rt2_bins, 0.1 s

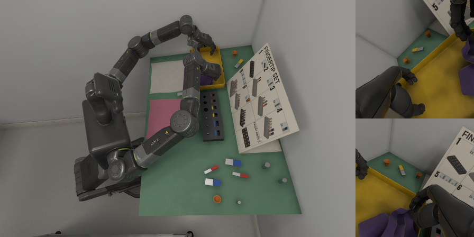R 672 97 70, 4 21 -98, 95 -32 -3, 0, tips 16 42 122, 23 55 124, 6 56 124, -10 42 56, -22 42 51. L 720 281 62, -1 8 -100, -92 39 4, 56, tips 15 -12 125, 24 -83 125, 6 -83 125, -10 -40 66, -21 -39 60. Base. Camera 357 -470 846, 5 46 -89, 92 -37 -14

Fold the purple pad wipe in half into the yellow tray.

0 126 128 140 128 127 126 255 128 128 128 128 128 128 128 128 128 128 128 128 128 128 128 126 128 136 128 130 128 89 128 128 128 128 128 128 128 128 128 128 128 128 128 128 128 128 128 128
